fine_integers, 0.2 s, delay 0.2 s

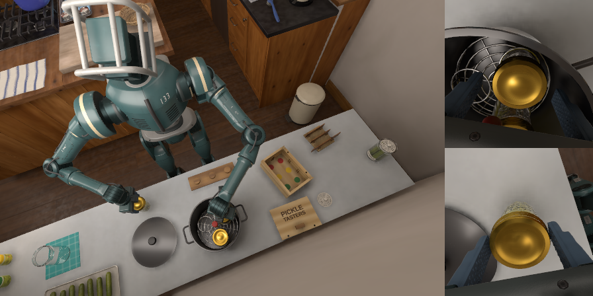R 313 -278 98, 0 0 -100, -97 23 0, 72. L 523 109 132, -1 0 -100, 59 81 0, 88. Base. Camera 670 124 1130, -42 9 -90, 35 93 -7
31303,-27837,9841,19489,-24619,-10,7202,52327,10869,13183,-9632,-29806,20,8844,0,0,0

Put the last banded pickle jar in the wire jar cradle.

31297,-27946,9650,19460,-24619,7,5975,52315,10755,19424,-8661,-29761,706,8843,-2,-5,0
